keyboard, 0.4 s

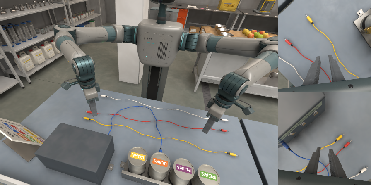R -201 541 484, 0 100 -1, -47 1 88, 26. L 351 541 403, 0 100 -1, -70 -1 -72, 26. Base. Camera 649, 3 64 77, 100 -5 0

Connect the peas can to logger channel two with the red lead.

R> a25 f8 w31 e13 L> d62 f7 w24 q16
